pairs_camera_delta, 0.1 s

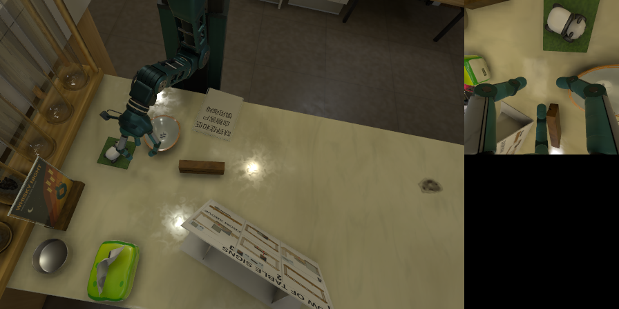R -300 -13 856, -15 69 71, 61 -50 61, 58, tips 0 -38 152, 32 19 152, -32 18 152. Base. Camera 1673, 10 -40 -91

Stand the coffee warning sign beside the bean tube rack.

position x=+66 y=+9 z=+5 rotation rx=+8.2 ry=-5.6 rz=-10.9 grip=+9 thumb thumb_x=+0 thumb_y=-3 thumb_z=+1 index index_x=+4 index_y=+2 index_z=+1 middle middle_x=-4 middle_y=+2 middle_z=+1 | base forward=+0 left=+0 turn_left=+0.0
